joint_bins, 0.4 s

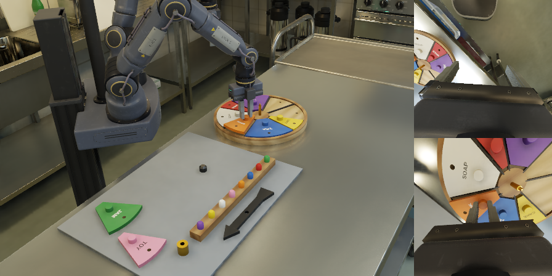R joints 5 34 1 101 -29 47 94, 471 -250 911, 0 0 -100, 98 21 0, 20. L joints -28 19 -5 100 -18 71 30, 413 114 1078, 0 0 -100, 0 100 0, 110. Torso joints 537. Base. Camera 147 -1597 1666, 11 85 -52, 98 -17 -6

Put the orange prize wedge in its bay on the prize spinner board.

127 131 126 129 128 124 133 1 128 128 128 128 128 128 128 255 128 128 128 128
